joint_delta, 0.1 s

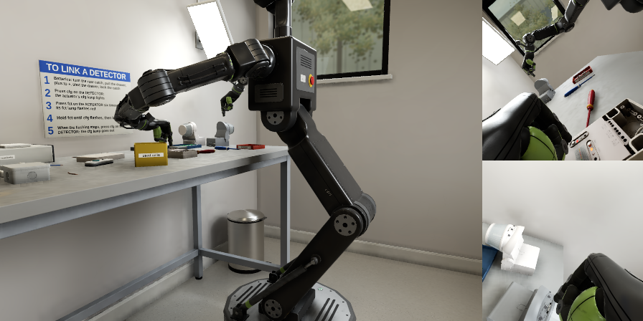R joints 71 73 -61 100 67 -67 50, 536 -399 1025, 7 19 -98, 94 -33 0, 0, tips 21 44 81, 17 48 125, 6 43 74, -10 40 66, -22 38 60. L joints 58 54 -73 82 144 -67 -94, 443 166 901, -7 -51 -86, 10 86 -51, 0, tips 21 -44 80, 18 -47 124, 6 -44 74, -10 -41 66, -22 -39 60. Torso joints 427. Base. Camera -474 1201 988, 49 -86 -12, -87 -49 -1

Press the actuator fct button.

R500501500502500500501500t500500500i500500500m500500501r500500500l500500500 L488494502489498499487500t500500500i500500500m500500501r500500500l500500500
